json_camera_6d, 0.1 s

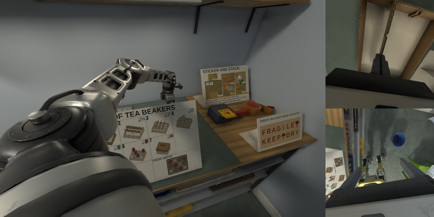R 365 123 43, 0 80 59, 61 47 -63, 110. L 32 -3 764, 0 80 59, 26 57 -78, 2. Base. Head 52 36. Camera 523, 0 -80 -59
{"right": {"position": [0.365, 0.123, 0.043], "rotation": [0.789, -0.365, 0.495, 0.615, 0.468, -0.635], "gripper": 0.110}, "left": {"position": [0.032, -0.003, 0.764], "rotation": [0.964, -0.157, 0.212, 0.264, 0.573, -0.776], "gripper": 0.002}, "base": [0.000, 0.000, 0.000], "head": [0.909, 0.636]}

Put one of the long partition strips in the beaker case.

{"right": {"position": [0.365, 0.123, 0.043], "rotation": [0.789, -0.365, 0.495, 0.615, 0.468, -0.635], "gripper": 0.110}, "left": {"position": [0.032, 0.001, 0.766], "rotation": [0.964, -0.158, 0.212, 0.265, 0.573, -0.776], "gripper": 0.000}, "base": [0.000, 0.000, 0.000], "head": [0.909, 0.636]}
